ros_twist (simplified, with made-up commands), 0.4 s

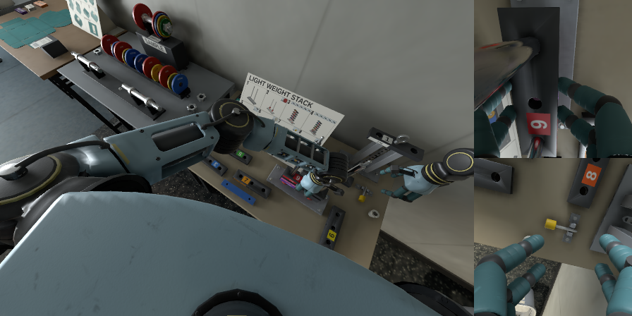R 445 -439 161, 1 0 -100, 100 2 1, 58, tips 19 -17 131, 19 57 131, -19 58 131, -19 -17 132. L 373 -168 99, 7 -1 -100, -96 27 -7, 43, tips 19 10 131, 19 -49 131, -19 -49 132, -19 10 131. Base. Camera 114 17 713, 42 16 -90, 34 -94 0

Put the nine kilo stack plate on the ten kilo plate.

right_twist: {linear: {x: 0.000, y: 0.000, z: 0.000}, angular: {x: 0.00, y: 0.00, z: 0.00}}
right_gripper: {position: 0.058}
right_thumb: {thumb_x: 0.000, thumb_y: 0.000, thumb_z: 0.000}
right_index: {index_x: 0.000, index_y: 0.000, index_z: 0.000}
right_middle: {middle_x: 0.000, middle_y: 0.000, middle_z: 0.000}
right_ring: {ring_x: 0.000, ring_y: 0.000, ring_z: 0.000}
left_twist: {linear: {x: 0.003, y: -0.001, z: -0.021}, angular: {x: 0.00, y: 0.00, z: 0.00}}
left_gripper: {position: 0.028}
left_thumb: {thumb_x: 0.000, thumb_y: 0.000, thumb_z: 0.000}
left_index: {index_x: 0.000, index_y: 0.000, index_z: 0.000}
left_middle: {middle_x: 0.000, middle_y: 0.000, middle_z: 0.000}
left_ring: {ring_x: 0.000, ring_y: 0.000, ring_z: 0.000}
cmd_vel: {linear: {x: 0.000, y: 0.000}, angular: {z: 0.000}}
